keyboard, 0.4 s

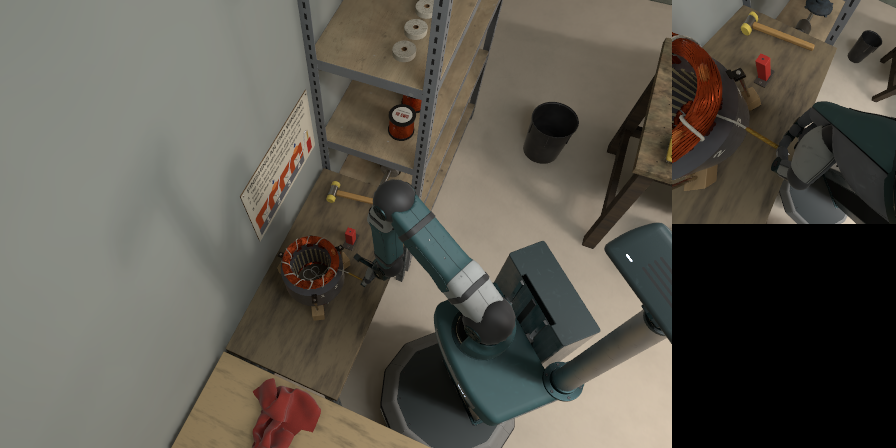R -7 1608 632, -52 80 -30, 38 53 76, 0, tips 18 38 106, 19 51 108, 7 44 65. Base. Camera 2517, -5 88 47, 100 6 0

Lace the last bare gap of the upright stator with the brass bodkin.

> d15 r26 s7 middle 0 1 -2
